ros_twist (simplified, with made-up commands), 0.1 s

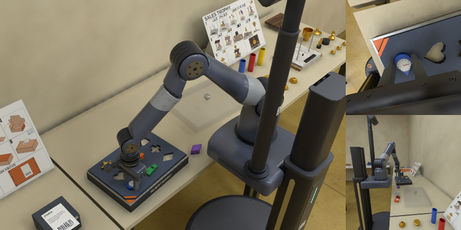R 258 457 67, 0 0 -100, 99 11 0, 34. Base. Camera -523 1036 1232, 54 -54 -65, -69 -72 2

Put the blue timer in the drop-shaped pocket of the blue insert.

twist: {linear: {x: -0.004, y: 0.000, z: -0.002}, angular: {x: 0.00, y: 0.00, z: 0.00}}
gripper: {position: 0.061}
cmd_vel: {linear: {x: 0.000, y: 0.000}, angular: {z: 0.00}}
